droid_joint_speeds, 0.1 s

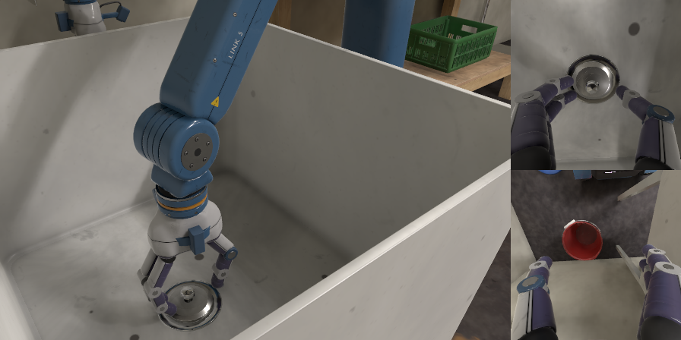R joints 126 -15 95 16 -30 -91, 550 -145 175, 0 -1 -100, 1 100 -1, 126, tips 0 -75 146, 12 74 147, -12 74 147. L joints 95 9 57 -1 -36 -15, 619 302 29, 0 0 -100, -99 13 0, 59, tips 0 38 145, 12 -39 146, -12 -36 146. Torso joints 602. Camera 818 691 502, -52 -66 -54, -79 62 1

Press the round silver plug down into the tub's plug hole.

[0.00, 0.00, 0.01, 0.00, 0.01, -0.01, 0.00, 0.000, 0.000, 0.000, 0.000, 0.000, 0.000, 0.000, 0.000, 0.000, 0.24, 0.02, 0.25, -0.06, 0.02, 0.04, 0.52, 0.000, 0.000, 0.000, 0.000, 0.000, 0.000, 0.000, 0.000, 0.000, 0.001]
